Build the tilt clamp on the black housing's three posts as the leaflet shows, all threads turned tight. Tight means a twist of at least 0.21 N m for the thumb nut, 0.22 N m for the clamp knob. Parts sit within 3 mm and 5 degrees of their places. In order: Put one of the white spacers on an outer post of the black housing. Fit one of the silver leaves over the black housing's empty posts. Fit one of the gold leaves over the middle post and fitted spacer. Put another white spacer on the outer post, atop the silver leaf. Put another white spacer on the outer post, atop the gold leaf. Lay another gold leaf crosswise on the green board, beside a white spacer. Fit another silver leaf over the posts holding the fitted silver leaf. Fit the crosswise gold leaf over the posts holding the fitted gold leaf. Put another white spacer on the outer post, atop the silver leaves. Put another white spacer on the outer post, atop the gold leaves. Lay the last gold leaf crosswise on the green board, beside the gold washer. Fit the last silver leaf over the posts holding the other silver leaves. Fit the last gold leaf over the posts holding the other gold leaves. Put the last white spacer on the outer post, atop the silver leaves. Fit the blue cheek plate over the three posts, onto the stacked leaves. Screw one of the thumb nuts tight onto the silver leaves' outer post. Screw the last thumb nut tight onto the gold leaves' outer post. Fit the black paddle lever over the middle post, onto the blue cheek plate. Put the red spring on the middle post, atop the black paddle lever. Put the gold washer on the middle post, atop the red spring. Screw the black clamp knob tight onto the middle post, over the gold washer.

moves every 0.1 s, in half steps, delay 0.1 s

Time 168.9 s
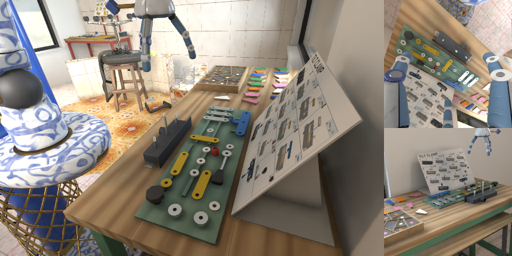C531 R478527383500600501527499596142t500418647i571541647m429541647e396459378

hold
B500504496
B500513485
B501524473
B501529467
B500526471
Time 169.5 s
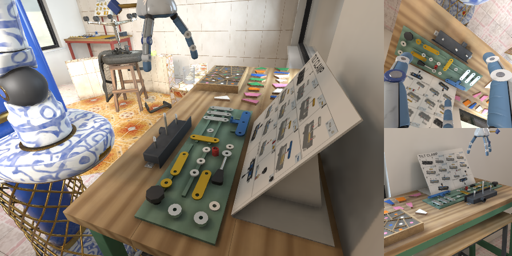C531 R480527383500600501533499594142t500418647i571541647m429541647e398459381

B500516482
hold
hold
hold
hold
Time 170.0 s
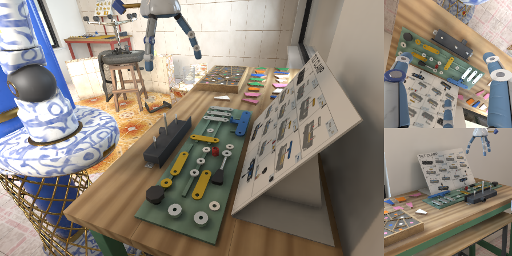C531 R481527383500600501537499593142t500418647i571541647m429541647e400459386

hold
hold
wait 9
R500494500t500503500i498499500m502499500
R500486500t500508500i493496500m507496500
R501482498500504500500t500512500i490494500m510494500
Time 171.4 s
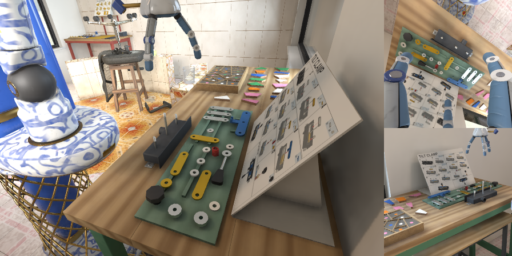C531 R481526383500600501537499593142t500419647i570541647m430541647e400459386

R503484497500508500500t500511500i491495500m509495500
R510504497500518500500t500508500i491495500m509495500
R515530495500528500500t500506500i491495500m509495500
R521550491500536500500t500505500i491495500m509495500
R523560489500544500500t500505500i491495500m509495500
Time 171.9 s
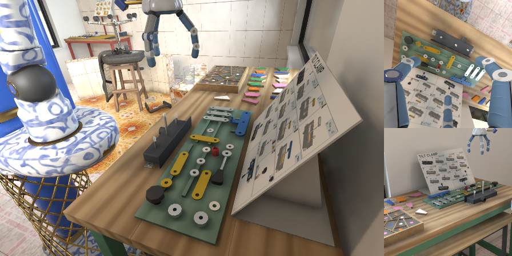C531 R483526383500600501549499587115t500434647i556533647m444533647e401459385

R525566490500548500500t500506500i491495500m509495500
R526570488498550499500t500507500i491495500m509495500
R526570488498550499500t500508500i490494500m510494500
R526568488501550498500t500508500i490494497m510494497
R528570489501550498500t500508499i490494493m510494493
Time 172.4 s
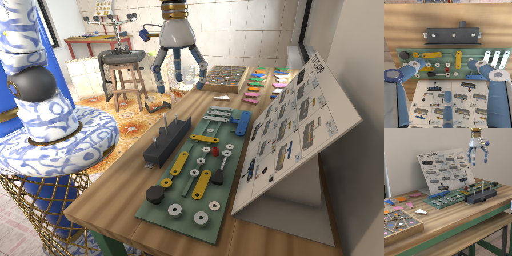C531 R490545380500600500582500557088t500443647i543525647m457525647e411463382

R527570491498550499500t500508500i490494489m510494489
R526570488498550499500t500509499i490494488m510494488
R526568488501550498500t500511494i490494492m510494492
R525568490501550498500t500512490i491495496m510495496
R526568488500550500500t500512488i492496499m508496499
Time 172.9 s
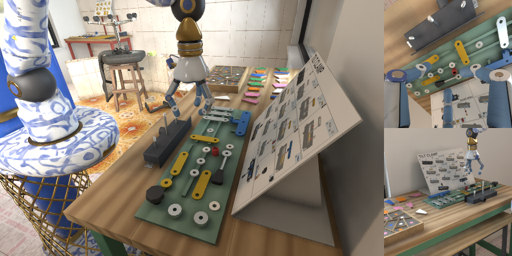C531 R497564377500600500599500513054t500457645i527516634m473516634e423469379

R526568488498548499500t500511491
R523566489499546497500t500509495
R520558492501538498500t500507498
R515548495501528498500t500505500
R508534496499516497500t500499501i499499499m501499499
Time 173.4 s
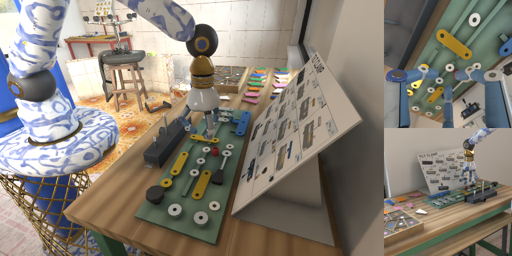C531 R504582374499600500595501470032t500473633i519512633m481512633e434477378

R503522499t500503500i500499500m500499500
R500512500
R500506500500500500500
hold
hold
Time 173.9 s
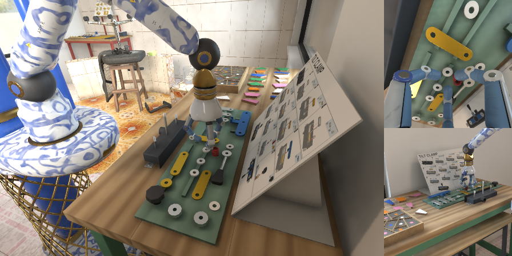C531 R505588373500600500593500463029t500477633i519511633m481511633e437480378

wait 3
R499516497500502500500
R497530497
R499532497502502501500
R500526500
R500516500500500500500
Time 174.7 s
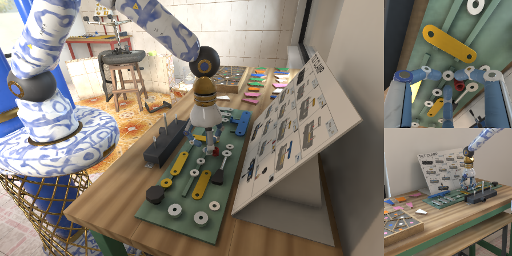C531 R505593373500600500592500462028t500478633i519511633m481511633e439482378

hold
hold
Rt500502500i497499500m503499500
Rt500504500i495498500m505498500
Rt500504500
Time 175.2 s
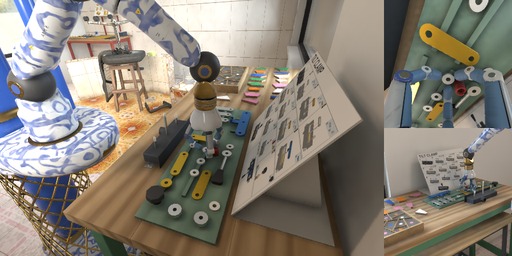C531 R505595373500600500592500462025t500479633i517510633m483510633e440483378

Rt500504500i495497500m505497500
Rt500504500i495497500m505497500
Rt500504500i500499500m501500500
Rt500500499i497499498m503499498
Rt500502497i495497495m506497495
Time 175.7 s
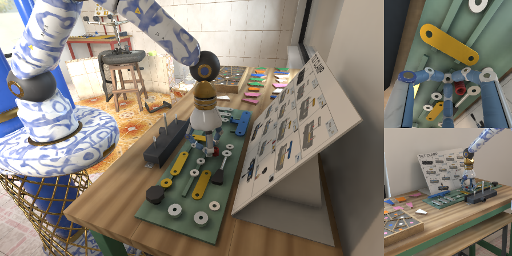C531 R505595373500600500592500462017t500483633i515508633m486509633e440482378

Rm505496496
hold
Rt500504498i495498497m505496497
Ri494497497m506496496
Rt500505497
R500498500
R500488500
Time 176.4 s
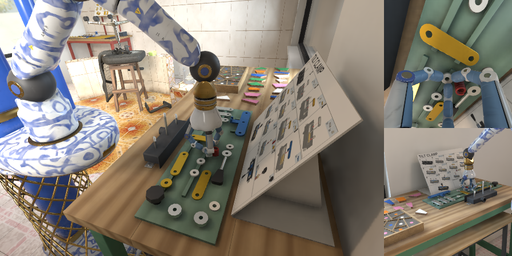C531 R505595373500600500592500462017t500482632i514508632m486508632e440483378

R496474500
R470460500
R441454498
R414452496
R398454494
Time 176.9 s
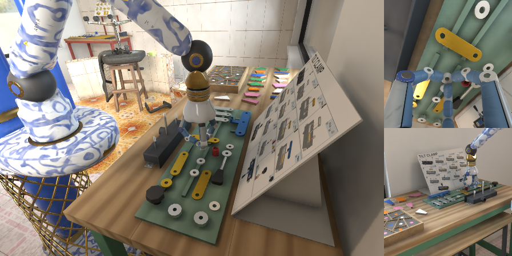C531 R498587373500600500592500462017t500482632i514508632m486508632e433476379

R393456495
R397458496
R416474497
R439492497
R471506498i493497496m506495496
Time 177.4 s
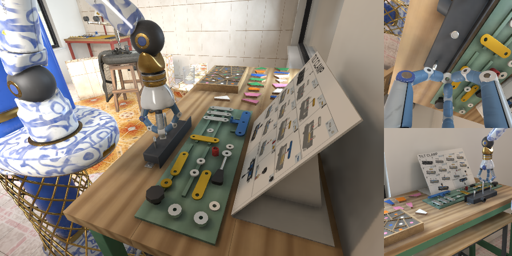C531 R471577372501600500592499462017t500482632i514508632m486508632e408462383

R489510500
hold
R500502500
hold
hold
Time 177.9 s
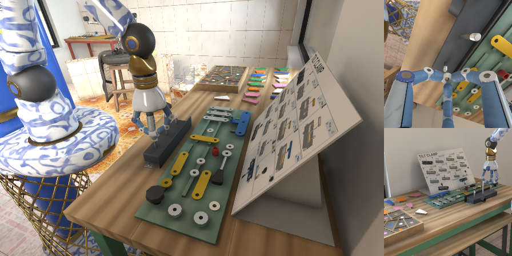C531 R468578371500600500592500462017t500482632i513508632m486508633e408462383

hold
R495502507
R493504512
R493504512
R497508509
R499516504
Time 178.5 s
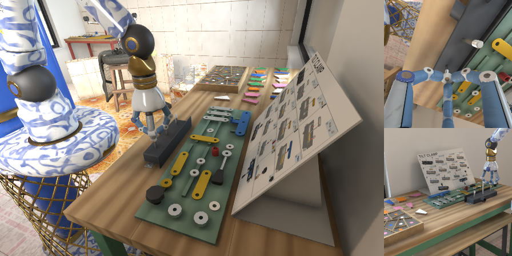C531 R467579373500600500592500462017t500482632i513508632m486508633e408461384

R500528500i494496496m506494495
R500546500
R498558499
R500544500
R500520500
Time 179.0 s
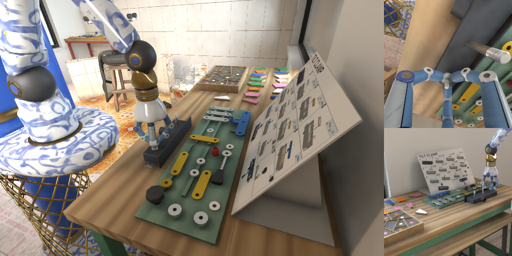C531 R467590374500600500592500462017t500482632i513508632m485507632e416465381

hold
hold
hold
R500500500i495497497m507497497
hold
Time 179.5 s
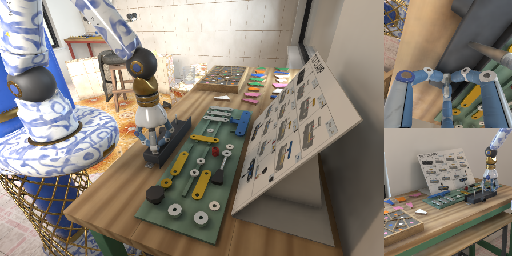C531 R467591374500600500592500462017t500481632i514507632m485507632e416465381

hold
hold
R500500500
hold
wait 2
Rt500504497i496498497m505497497
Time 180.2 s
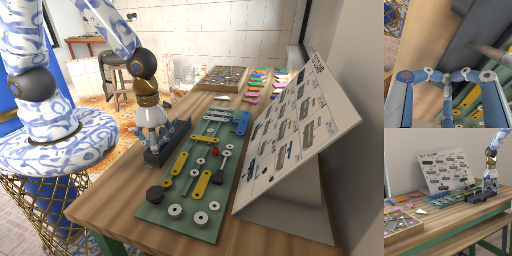C531 R467591374500600500592500462017t500481632i514507632m486507632e416465381

Rt500501499i499499499m501499499
Rt500499500i501500500m499500500
Rt500498500i501501500m499501500
Rt500497500i502502500m498502500
Rt500497500i503502500m497502500
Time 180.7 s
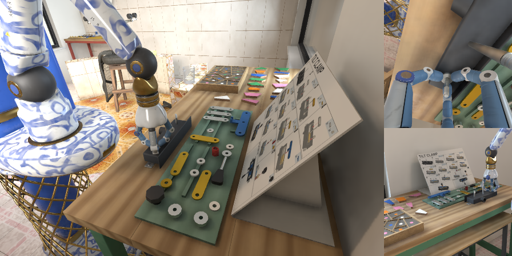C531 R467591374500600500592500462018t500481632i514507632m485507632e416465381

Rt500496500i505503500m495503500
Rt500498500i505503500m496503500
hold
hold
R500496500
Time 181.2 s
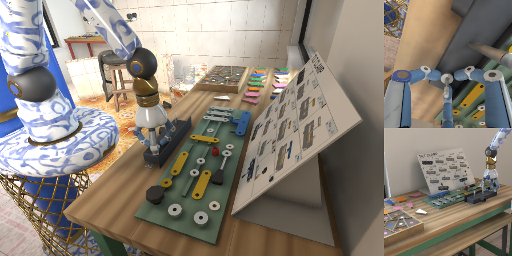C531 R467591374500600500592500462029t500477632i520511632m480511632e416465381

R500482500
R500468500
R498462499
R500464500
R500480500
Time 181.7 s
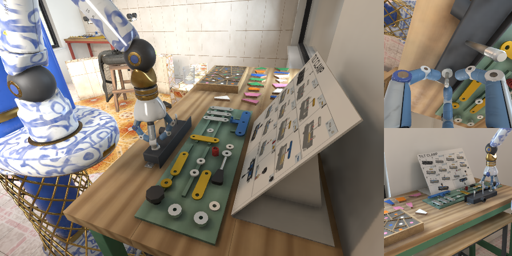C531 R467585374500600500592500462030t500477632i521511632m480511632e412463382

hold
hold
Rt500499501i500501501m499501501
Rt500492507i507505507m493505507
Rt500474515i523514515m476514515
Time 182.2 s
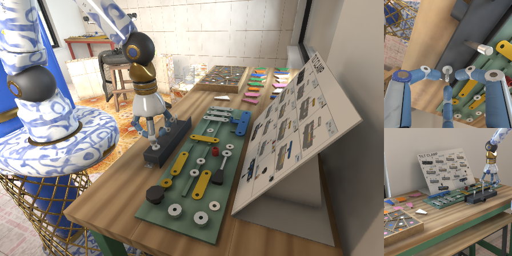C531 R467583374500600500592500462034t500475634i522512634m479512634e410462383

Rt500456515i539523515m461523515
Rt500455508i539522508m461523508
Ri531518500m469518500
Rt500482497
hold
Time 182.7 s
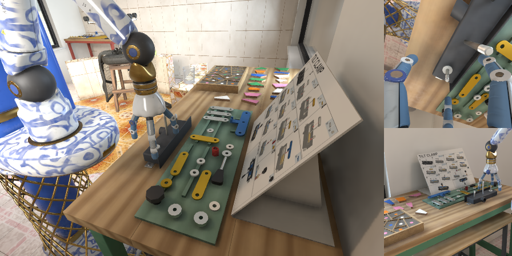C531 R467583374500600500592500462136t500425648i567538648m434539648e410462383

hold
hold
hold
R502482501t500507500i497498500m503498500
R508470503500496500500t500512500i492495500m507495500
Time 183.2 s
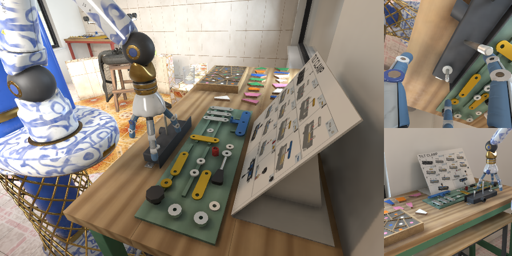C531 R467582374500600500592500462142t500418646i571541647m429541647e410462383

R534474517500478500500t500512500i490494500m510494500
R566488535500458500500t500509500i491495500m509495500
R593500549500444500500t500506500i491495499m509495499
R603506557500434500500t500505500i491495499m509495499
R606510565500428500500t500505500i491495500m509495500
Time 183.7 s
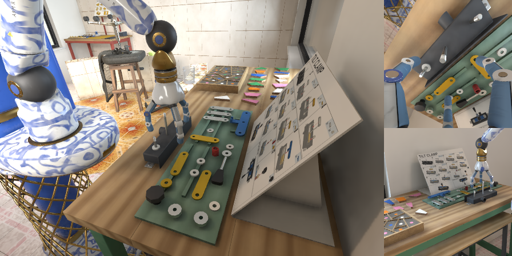C531 R482578382500600500600500494115t500434647i557533647m443533647e416465383

R604510570500424500500t500505500i490494500m510494500
R596510580501420498500t500507500i489494500m511494500
R586510589501418498500t500507500i490494500m510494500
R577512599501414498500t500508500i496498500m504498500
R568514600501416498500t500508500i497498500m503498500
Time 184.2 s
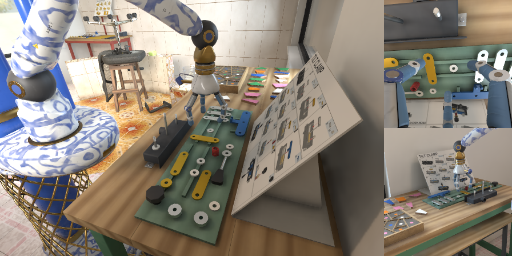C531 R510581406499600500572501569086t500444647i542524647m458525647e441482386

R553518588501428498500t500508500i498499500m502499500
R537522567501446498500t500499500i495497500m505497500
R519520535501472498500t500509499i483490497m517490497
R505514510t500501500i499499500m501499500
R500506500t500511499i492496499m508495499
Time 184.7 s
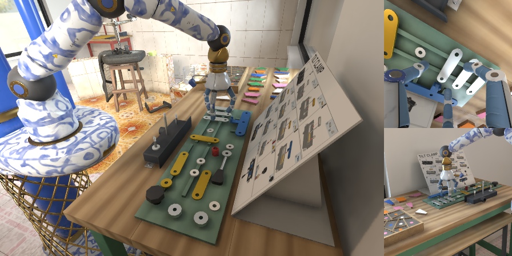C531 R518586421499600499539501592067t500452646i533519646m467519646e449492391

R500502500503500499500t500499500i509505501m491505501
Rt500499500
hold
hold
Rm499501500
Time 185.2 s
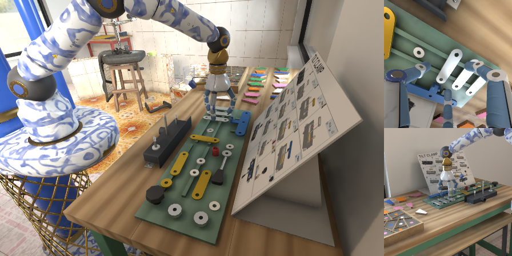C531 R518587421500600500539500592076t500453646i540523646m460523646e450492391

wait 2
R494514500498498499500
R491530501
R493534502500498500500
R498528499
R498516499
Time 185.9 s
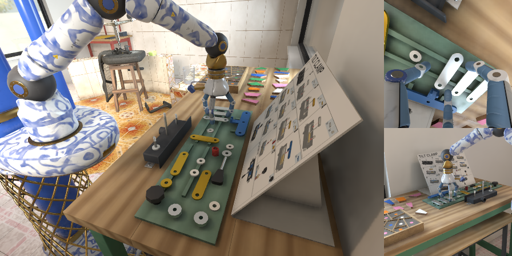C531 R517591421500600500538500593077t500453646i540523646m460523646e450493391

hold
hold
Rt500503500i498499500m502499500
Rt500505500i496498500m504498500
hold
Rt500505500i496498500m504498500
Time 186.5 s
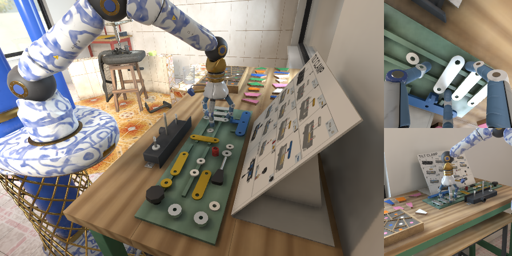C531 R517593421500600500538500593075t500456646i539523646m460523646e451493391

Rt500505500i496498500m504498500
Rt500505500i496498500m504498500
Rt500505500i496498500m504498500
Rt500505500i496497500m504497500
Rt500505500i496497500m504497500
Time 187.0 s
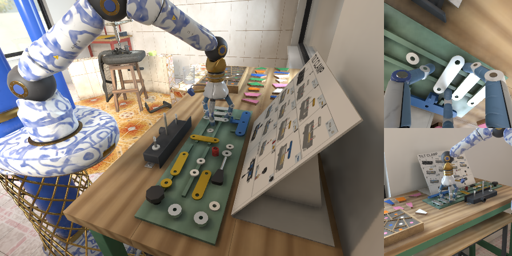C531 R517593421500600500538500593063t500463647i535520646m464521647e451493391

Rt500505500i496497500m504497500
Rt500505500i500501500m501500500
Rt500505500i500501500m500501500
Rt500505500
Rt500505500
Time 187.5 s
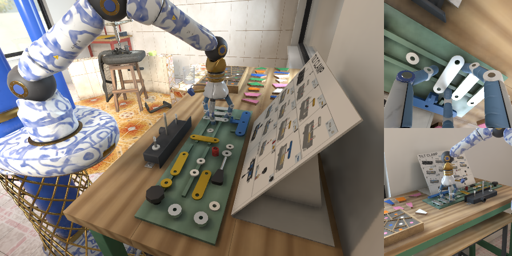C531 R517593421500600500538500593056t500471646i533519647m465520647e451493391

Rt500505500
Rt500505500
Rt500505500
Rt500505500
Rt500505500
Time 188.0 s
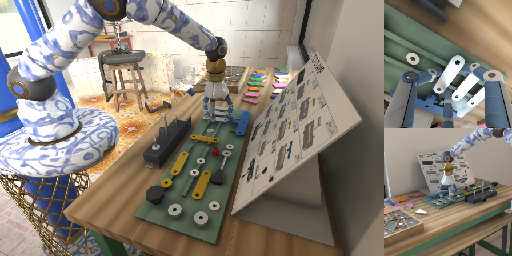C531 R517593421500600500538500593051t500478646i533520647m465520647e451493391

Rt500501500i500499500m501499500
Rt500502499i495496499m505496499
Rt500505497i490494498m510494498
Rt500508496i487493497m513492497
Rm512493497
R501500498
